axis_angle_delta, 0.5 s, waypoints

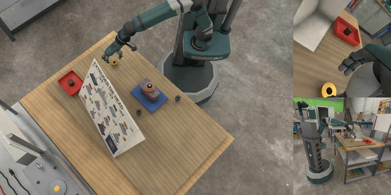R 301 -547 884, 0 0 -100, 38 -93 0, 56, tips 15 11 124, 21 82 126, 4 83 125. Base. Camera 1072 -354 2137, -39 0 -92, -3 100 1

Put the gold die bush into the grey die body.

position: -0.8 -0.4 -2.1; rotation: 0.01 0.01 -1.00 0.7; gripper: 5.6; thumb: 0.0 0.0 0.0; index: 0.0 0.0 0.0; middle: 0.0 0.0 0.0
base: 0.0 0.0 0.0
